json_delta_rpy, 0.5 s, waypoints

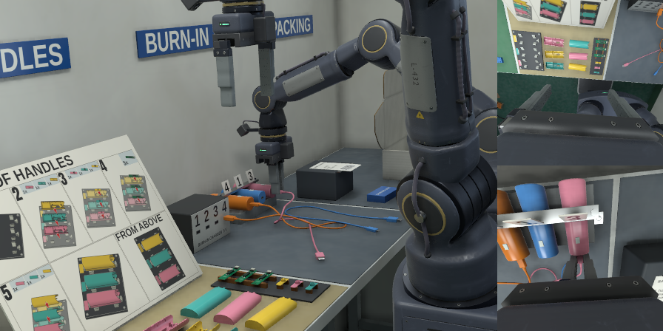R 610 -317 52, -3 0 -100, 1 -100 0, 11. L 354 240 360, 0 0 -100, 0 -100 0, 110. Base. Camera -199 1194 488, 49 -84 -21, -87 -49 -6

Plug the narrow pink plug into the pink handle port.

{"right": {"position": {"x": -0.6, "y": 0.3, "z": 3.1}, "rotation": {"roll": 0.2, "pitch": 0.5, "yaw": 0.0}, "grip": 0.24}, "left": {"position": {"x": -0.2, "y": 0.1, "z": 0.0}}, "base": {"forward": 0.1, "left": 0.0, "turn_left": 0.0}}
